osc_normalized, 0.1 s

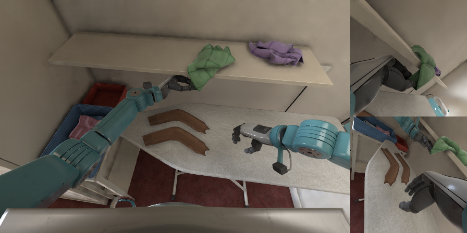R 333 -236 1022, 0 0 -100, 82 58 0, 31, tips 15 24 125, 21 70 126, 4 70 126. L 539 -75 1112, -22 -98 0, -98 22 0, 0, tips 15 -39 124, 21 -47 124, 4 -46 125. Base. Head 0 54. Camera 97 0 1527, 58 0 -81, 0 -100 0

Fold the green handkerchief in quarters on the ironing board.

[0.000, 0.000, 0.000, 0.000, 0.000, 0.000, 0.34, 0.000, 0.000, 0.000, 0.000, 0.000, 0.000, 0.000, 0.000, 0.000, -0.019, 0.013, 0.000, 0.000, 0.000, 0.000, 0.99, 0.000, 0.000, 0.000, 0.000, 0.000, 0.000, 0.000, 0.000, 0.000, 0.000, 0.000, 0.000, 0.000, 0.000]
